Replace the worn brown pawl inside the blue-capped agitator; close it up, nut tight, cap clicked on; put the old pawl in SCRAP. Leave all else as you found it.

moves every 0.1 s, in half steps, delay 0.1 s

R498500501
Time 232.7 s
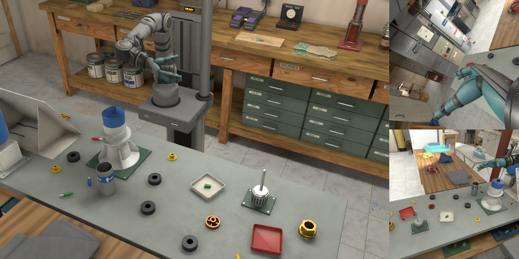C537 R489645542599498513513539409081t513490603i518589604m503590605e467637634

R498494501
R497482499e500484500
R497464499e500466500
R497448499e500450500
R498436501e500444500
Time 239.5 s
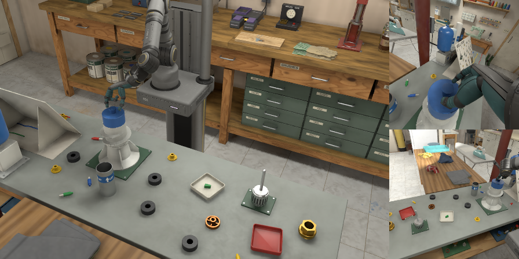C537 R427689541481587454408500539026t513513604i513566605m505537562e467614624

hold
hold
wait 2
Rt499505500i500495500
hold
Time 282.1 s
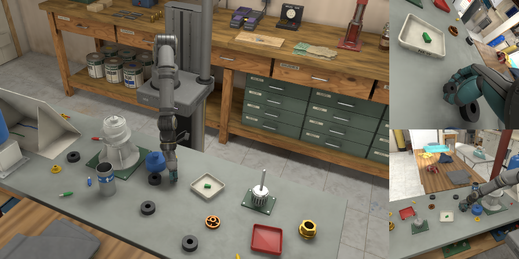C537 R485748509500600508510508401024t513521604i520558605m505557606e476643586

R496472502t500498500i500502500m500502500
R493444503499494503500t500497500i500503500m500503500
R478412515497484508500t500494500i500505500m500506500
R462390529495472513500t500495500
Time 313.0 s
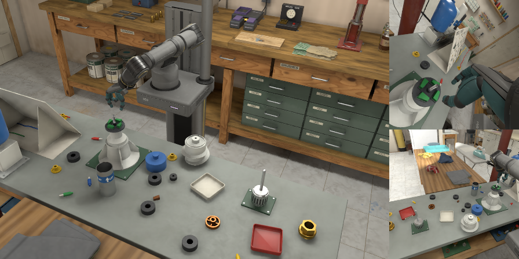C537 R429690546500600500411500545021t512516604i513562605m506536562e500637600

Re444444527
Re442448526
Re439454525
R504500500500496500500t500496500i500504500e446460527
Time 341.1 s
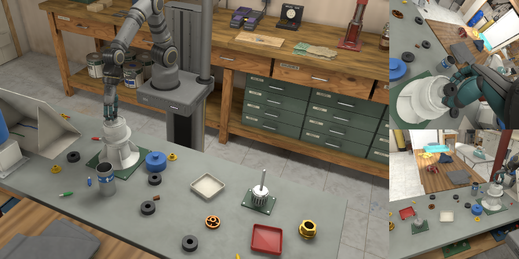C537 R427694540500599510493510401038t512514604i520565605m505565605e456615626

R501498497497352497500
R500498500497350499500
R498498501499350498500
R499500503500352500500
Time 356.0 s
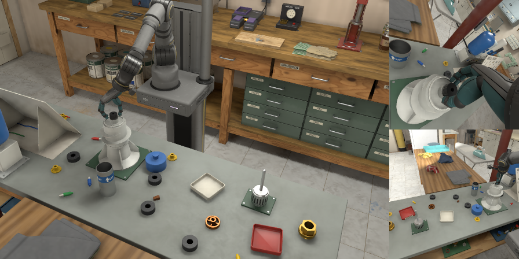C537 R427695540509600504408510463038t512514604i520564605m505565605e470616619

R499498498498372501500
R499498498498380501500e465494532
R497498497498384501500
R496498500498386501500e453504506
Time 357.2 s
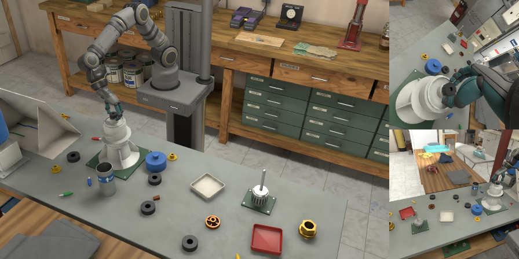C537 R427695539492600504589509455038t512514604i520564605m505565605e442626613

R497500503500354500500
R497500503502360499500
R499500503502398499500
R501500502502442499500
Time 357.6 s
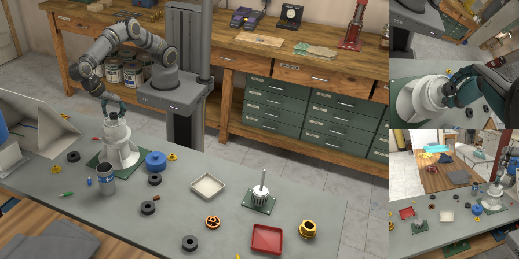C537 R427695540492600497595509530038t512514604i520564605m505565605e437638601

hold
hold
hold
hold
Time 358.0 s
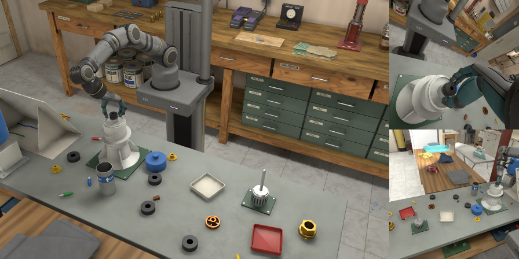C537 R427695540492600497591509540038t512514604i520564605m505565605e437639600

Rt501505500i500495500m500495500
hold
Ri500495500m500495500
Rt500504500i500495500m500495500
Rt500504500i500495500m500495500
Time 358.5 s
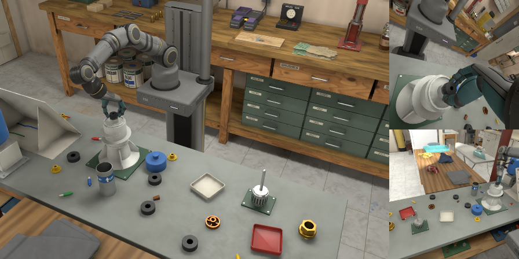C537 R427695540492600497591509539027t513519604i520559605m505559605e437639600

Rt500504500i500501500m500495500
Rt500499500i500501500m500495500
Rt501511497i499493498m500495498
Rt502523492i499487496m500490495
Ri499488497
R498500501500522500500t502525491i498487496m499489495
R498500501500566500500
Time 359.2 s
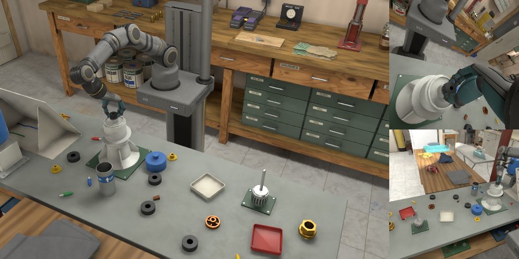C537 R427695540492600497592509539021t513523604i520557605m506555605e437639600

R497500499500610500500t503524491
R499500498500638500500m500490496
R499500498500648500500
R499500498500650500500
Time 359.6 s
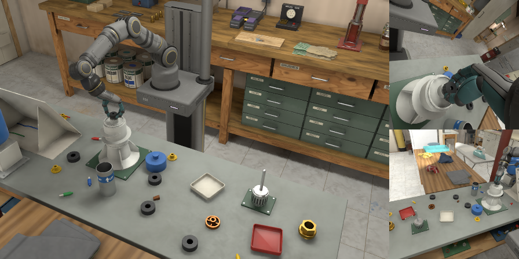C537 R427695540491600502598509481020t512523604i520557605m505555604e440628611

R499500498500652500500t504527489i498486496m499488495
R499500498498652501500t505531486i498484495m499487494
R497500499498650501500t506534484i498483494m499486493
R497500499498646501500
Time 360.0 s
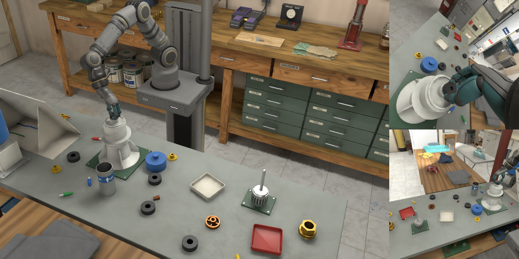C537 R427695540495600508548510413020t512522604i520556605m504554604e452618622

R499500498498640501500
R499500498498630501500m501487494e567484516
R501500497498620501500
R500500496498614501500e549498488
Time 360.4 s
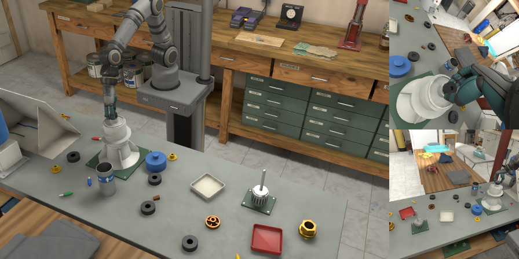C537 R426695540503600509471510405019t512523604i520556605m505554604e463614626

R500500496500616500500
R500500496501620502500e544510460
R500500496502630504500
R498498496502640506500
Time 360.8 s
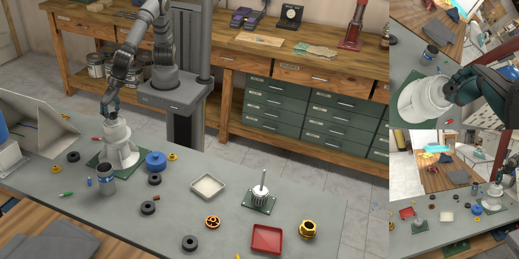C537 R427695540510599505418511443019t511523604i520556605m505554604e469615621

R498498496502646506500
R498498496502650504500
R498498496502650504500
R498498496503646501500t509534484i497483494
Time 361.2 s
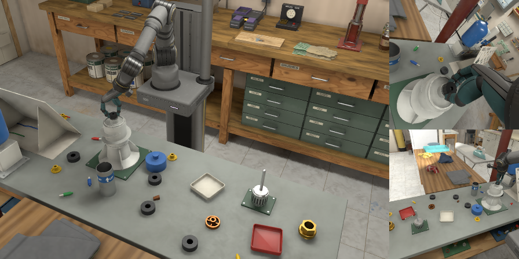C537 R427695540509600497403510522019t509523604i520555605m505555604e475623606

R498500496503630501500
R498500496503612501500
R498498496502598499500t512534484m499485493
R499498498502592499500
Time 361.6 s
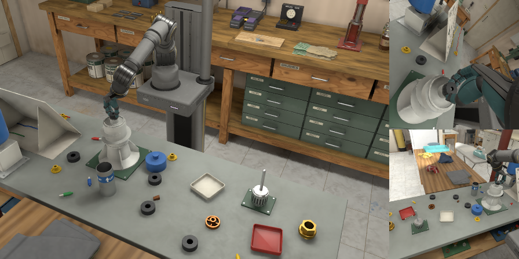C537 R427695540505600492443509582019t508523604i520555605m506555604e473633593

R499500498502592499500
R499498498502584499500
R499498498502560499500t515533484m499483493
hold
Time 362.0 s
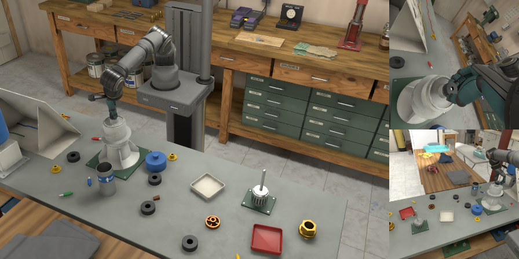C537 R427695540500600491489509599019t505524603i521555605m506557605e467640588

Rt518533483m499482492
hold
hold
Rt515524491i497488496m498487495
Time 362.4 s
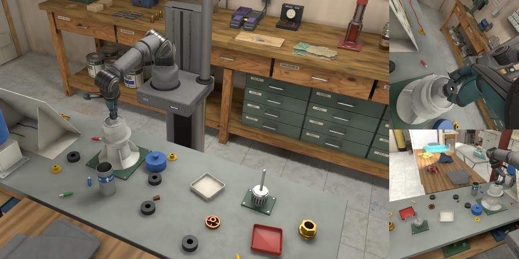C537 R427695540500600492497508600019t505524603i521555605m506557605e466641587

R499498498500498500500t505507499i499496499m499496499
R499498498500496500500t500499500i500501500m500501500
R499498498500494500500t500499500i500502500
R499498498499494498500t501498500i500502500m500501500
R500494500499492498500t501498500i500502500m500502500
R500478500500480500500t503492500i500506500m500505500
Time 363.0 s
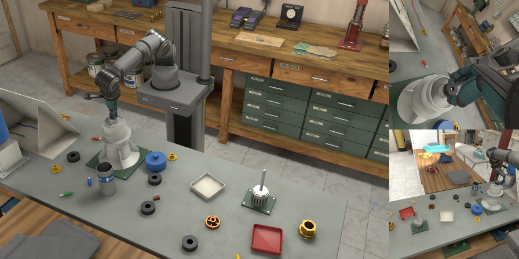C537 R427695540500600491495509599024t505522603i521558605m506560605e466641587

R504460500501466502500t505490501i499511500m500511500
R530452500499446509500t506492501i499508500m499508500
R563458500498430516500i499503500m499503500
R595482500495420524500t503498500m499498500
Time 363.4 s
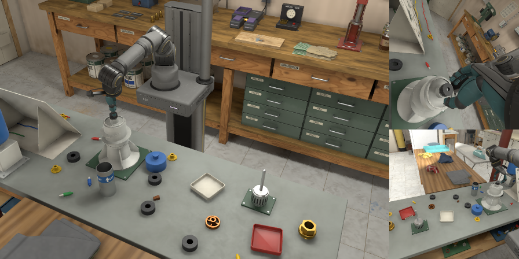C537 R429689540500600491474509596042t510513604i521567605m506569605e472634592

R610510500491418530500m500498500
R608546501486418529500
R598572503482418529500
R588594503478418526500
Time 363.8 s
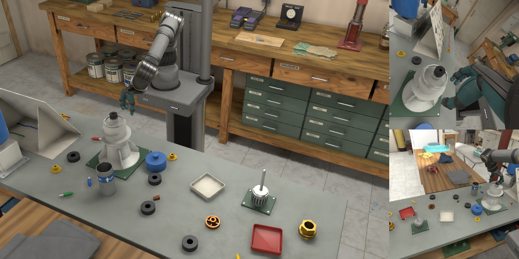C537 R446691539489598483432506573042t512512604i520566605m505567605e485624606

R580606504476420525500
R572614503472420520500
R566616503470422517500
R556606505472432510500
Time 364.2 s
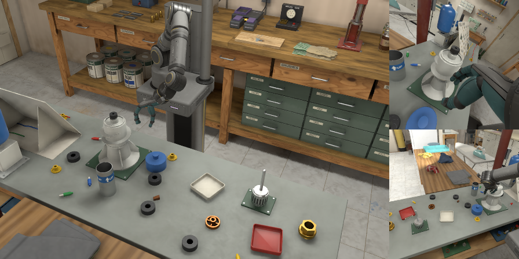C537 R459709539488592463406501534042t512512604i520566605m505567605e492622614

R546588507478444505500e563522511
R528556506487464501500e551520507
R514526503494482500500
hold
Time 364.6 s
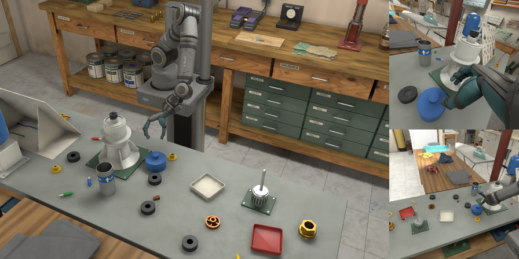C537 R467722539497587450400500505042t512512604i520566605m505567605e500625616

hold
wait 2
Rt501498501i499504501m500496498
Rt501491501i497511501m499485490
Rt501484501i495518500m499474476
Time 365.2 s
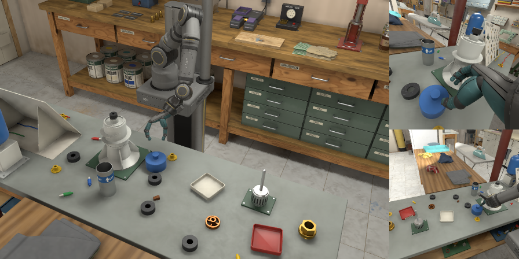C537 R467722539498586450400500504043t512511604i520569606m505564604e500625616

Rt500481499i494518498m500475465
Rt500486498m501487470
Rm501495481
Rm500499493
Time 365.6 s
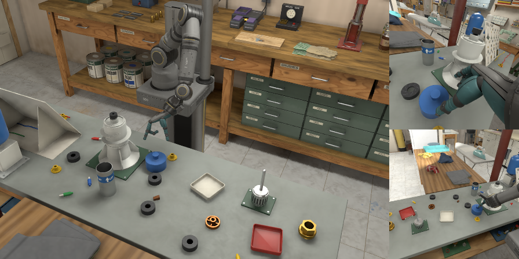C537 R467722539498586450400500504059t513491604i514588604m505538568e500625616

Rm500499497
R497504497t500502501i499497501
R497524486t500508501i499492501e525524483
R496544474t500511501i499488501e545548468
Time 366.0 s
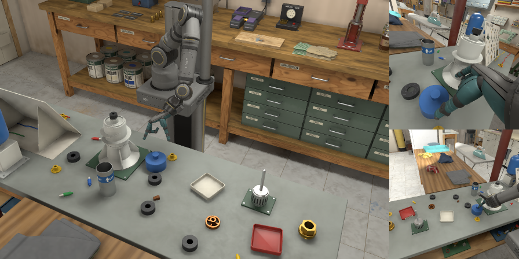C537 R467723539498586450400500504058t513491604i513587605m505537563e501626615

R494560464t500511501i500488500e559568460
R495564461t500509501i500489500e556574457
R494560464t500506499i500490500e545572462
R496552469t500503498i500495500e533560469
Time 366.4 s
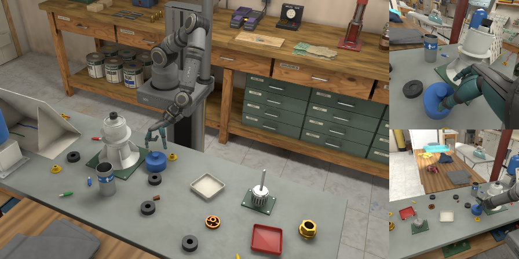C537 R467732533498586450400500504038t513504606i513571605m505537563e510637608

R496534480t500506499i500496500e520540481
Rt500500499i500496500e511522489
Rt501513499i502484497m500500498
Rt500503500i500500499m500500499
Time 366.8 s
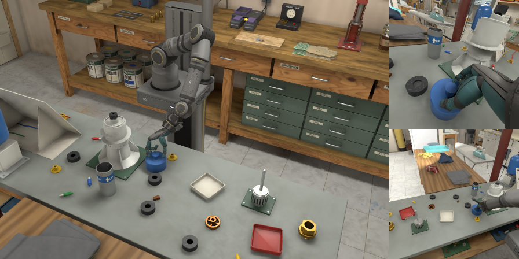C537 R466738530498586450400500504030t513508604i513565605m505537563e513643606

Rt500503500i500504500
Rm500500501
Rt500504500i500497501
Rt500505500i500496500
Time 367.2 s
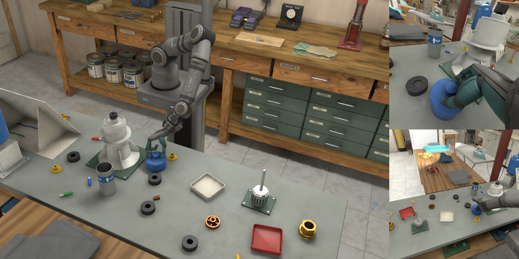C537 R466738530498586450400500504026t513513604i513565605m505537562e513643606

Rt500505500i500495500
Rt500505500i500495500
hold
Rt500504500i500495500
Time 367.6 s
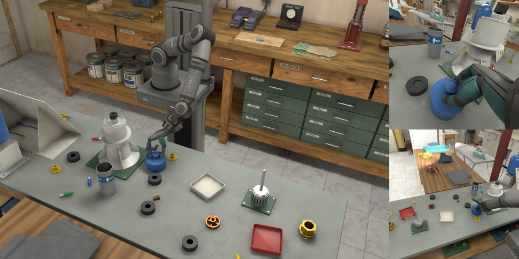C537 R466738530498586450400500504017t513518604i513559605m505537562e513643606

Rt500504500i500495500
Ri500495500
Rt500504500i500495500
Rt500501500i500498500
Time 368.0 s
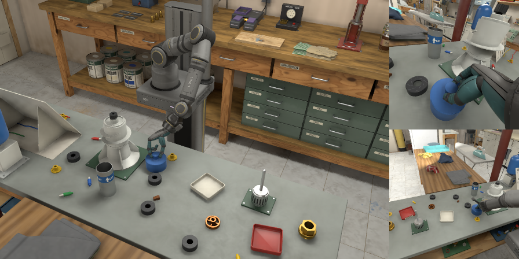C537 R466738530498586450400500504011t513522605i513554606m505537562e513643606

Rt500508498i501492497m500500499
Rt501515496i502486495m500500497
Rt501519494i503482493
Rm500500497
